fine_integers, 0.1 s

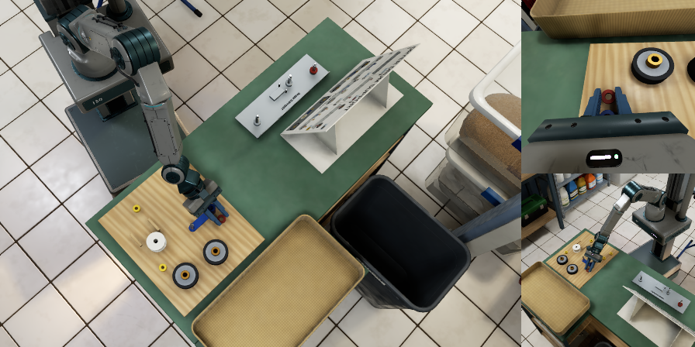R 722 77 25, 68 23 -69, 32 -95 -1, 25. Base. Camera 1082 -72 1486, -27 21 -94, 53 84 4
72223,7736,2529,-27398,-4387,-11619,2477,0,0,0

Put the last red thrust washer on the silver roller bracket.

72241,7740,2865,-27410,-4383,-11604,1529,3,0,0
